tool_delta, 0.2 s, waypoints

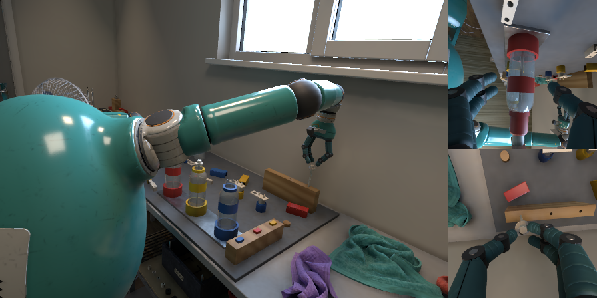R 350 303 890, -4 100 5, -64 -6 76, 15, tips 0 -16 146, 12 15 147, -12 16 146. L -203 382 959, 65 54 -54, 64 1 77, 76, tips 0 47 145, 12 -46 147, -12 -45 147. Base. Camera 510, 2 31 95, 100 -8 0

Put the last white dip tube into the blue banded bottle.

R500499513500500500493t500503499i500497499m500498499 L500500500500500500501t500500500i500500500m500500500 B500500500
